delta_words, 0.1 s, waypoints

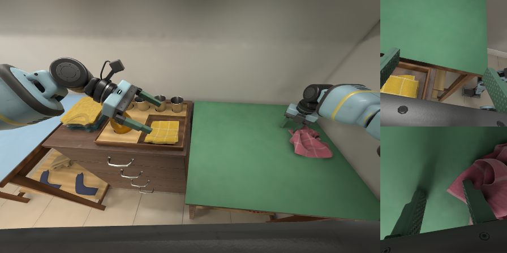R 509 498 424, 1 100 -2, 79 -2 -62, 49. L -117 277 289, 81 58 -6, -7 -1 -100, 110. Base. Camera 510, 0 75 66, 100 0 0

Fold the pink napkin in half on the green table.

R right 1 down 3 near 1 tipaway 0 open 1 L down 1 away 1 B500500500
